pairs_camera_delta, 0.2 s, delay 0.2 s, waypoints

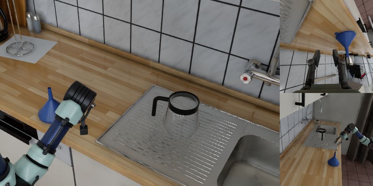R -200 37 1175, -15 11 98, -98 13 -16, 39. Base. Camera 886, 3 -79 -61

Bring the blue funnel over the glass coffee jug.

position x=-77 y=+16 z=+18 rotation rx=+0.6 ry=-12.8 rz=-7.5 | base forward=+0 left=+0 turn_left=+0.0
